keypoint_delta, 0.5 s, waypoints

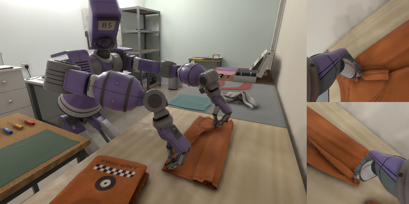R 58 387 479, -18 98 10, 84 21 -49, 0, tips 13 40 125, 22 50 126, 2 49 125, -13 47 122. L 294 386 738, -18 98 11, -85 -21 49, 0, tips 14 -41 125, 22 -51 126, 2 -48 125, -13 -46 122. Base. Camera 418, -1 34 94, 100 2 0

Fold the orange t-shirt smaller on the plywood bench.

R499499501479495512525506485t502484499i499519500m503519500r501520500 L499500500477494513523506486t501517499i499483499m502480500r499481500 B500500500
